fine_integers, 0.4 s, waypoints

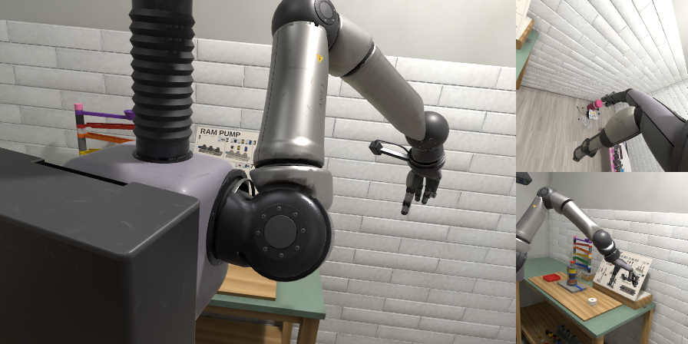R 471 -346 326, 0 0 -100, 92 -39 0, 81, tips 13 -11 103, 20 89 104, 5 90 105, -8 34 56. Base. Camera -275 -235 611, 89 30 -34, 35 -93 9
47071,-34576,32630,-26152,-17385,-71,8060,1262,-1060,10321,1986,8891,10431,526,8961,10529,-837,3378,5566,0,0,0

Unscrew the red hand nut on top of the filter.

47236,-34158,32689,-26138,-17439,-45,8060,1251,-1032,10330,1991,8895,10429,480,8962,10528,-835,3379,5556,325,6998,1589
